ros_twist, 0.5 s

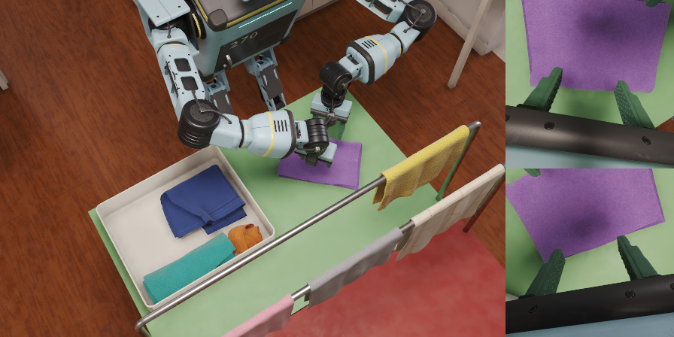R 481 -34 889, -13 17 -98, 79 62 0, 70. L 415 52 885, 17 -17 -97, -79 -62 -3, 69. Base. Camera 1149 -576 2372, -44 22 -87, 51 86 -4

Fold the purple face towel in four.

right_twist: {linear: {x: 0.006, y: 0.012, z: -0.010}, angular: {x: 0.00, y: 0.04, z: 0.21}}
right_gripper: {position: 0.070}
left_twist: {linear: {x: -0.006, y: -0.009, z: -0.011}, angular: {x: -0.03, y: 0.03, z: 0.20}}
left_gripper: {position: 0.069}
cmd_vel: {linear: {x: 0.000, y: 0.000}, angular: {z: 0.000}}
